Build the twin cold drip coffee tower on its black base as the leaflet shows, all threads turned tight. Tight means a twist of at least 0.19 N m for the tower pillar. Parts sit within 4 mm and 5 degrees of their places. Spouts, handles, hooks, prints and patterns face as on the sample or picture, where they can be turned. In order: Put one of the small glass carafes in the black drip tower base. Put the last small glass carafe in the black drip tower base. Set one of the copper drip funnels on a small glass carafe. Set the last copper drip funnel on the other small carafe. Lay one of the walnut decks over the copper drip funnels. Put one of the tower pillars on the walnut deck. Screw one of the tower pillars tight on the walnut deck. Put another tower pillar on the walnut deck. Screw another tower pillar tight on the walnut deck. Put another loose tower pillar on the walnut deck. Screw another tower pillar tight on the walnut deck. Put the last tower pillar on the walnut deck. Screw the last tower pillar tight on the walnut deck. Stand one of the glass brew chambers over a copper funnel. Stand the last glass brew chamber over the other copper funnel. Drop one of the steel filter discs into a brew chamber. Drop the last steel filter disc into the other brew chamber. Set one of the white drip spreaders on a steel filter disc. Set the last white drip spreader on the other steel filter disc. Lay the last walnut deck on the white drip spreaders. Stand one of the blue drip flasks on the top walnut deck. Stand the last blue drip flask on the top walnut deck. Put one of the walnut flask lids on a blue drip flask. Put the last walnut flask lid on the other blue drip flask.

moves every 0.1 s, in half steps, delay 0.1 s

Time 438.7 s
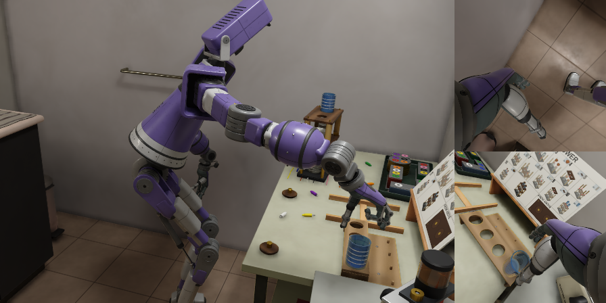C521 R601647495500600500600500510090t515494625i524599625m507599626r490540566e518592532 L472760744449560438471420447096t515512623i521394624m504394625r487393622e453653734

hold
R500500500
hold
hold
hold
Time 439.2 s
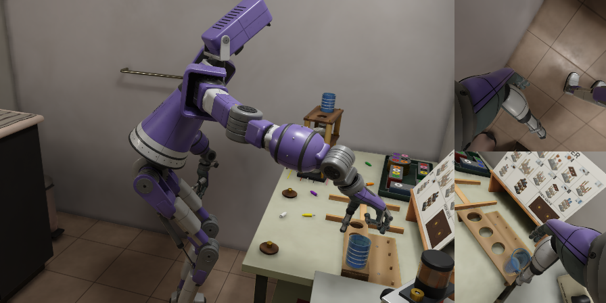C521 R601650495500600500600500509090t515494625i524599625m507599626r490540566e519593533 L472760744449560438471420447096t515512623i521394624m504394625r487393622e453653734

R500510500t500504500i500495500m500496500
R498522501
R498532501t500504500i500496500m500496500
R500534500t499503500i500496500m500496500
R500534500t499503500i500496500m500495500
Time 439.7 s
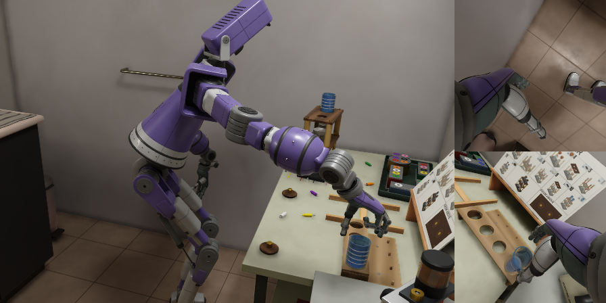C521 R601653495500600500600500509082t516498625i524594626m507595626r490540566e519594533 L472760744449560438471420447096t515512623i521394624m504394625r487393622e453653734

R500532500t500503500i500496500m500495500
R500524500t500503500i500496500m500495500
R500516500t500503500i500496500m500495500
R500508500t500503500i500496500m500495500
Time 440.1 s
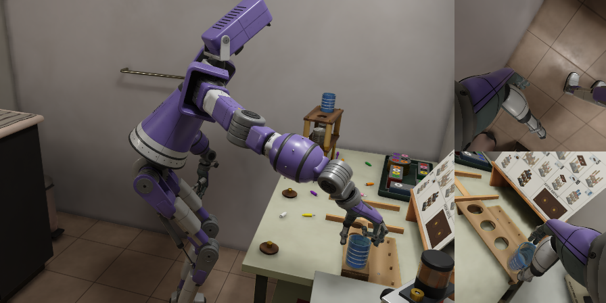C521 R601659495500600500600500509074t515502625i524590626m507590626r490540566e520597534 L472760744449560438471420447096t515512623i521394624m504394625r487393622e453653734

Ri500496500m500495500
Rt500503500i500495500m500495500
Ri500495500m500495500
Rt500503500i500495500m500495500
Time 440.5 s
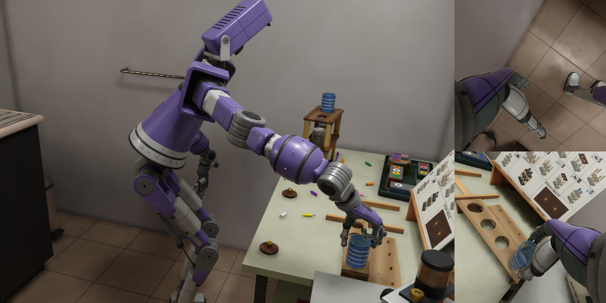C521 R601661495500600500600500509064t515505625i524584626m507583626r490540566e521597534 L472760744449560438471420447096t515512623i521394624m504394625r487393622e453653734

Rt500503500i500495500m500499500
Rt500503500i500495500
Rt500503500i500499500
Rt500499500
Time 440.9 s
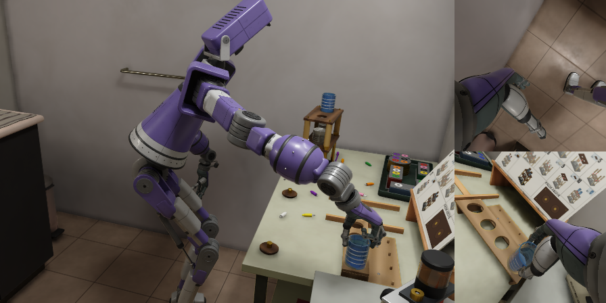C521 R601661495500600500600500509057t515508625i524579626m507580626r490540566e521597534 L472760744449560438471420447096t515512623i521394624m504394625r487393622e453653734

Rt500506500i500496500m500495499r500500499
Rt501515499i499491499m500491498r500500497
Rt501522497i499488498m499489497
Rr500500497
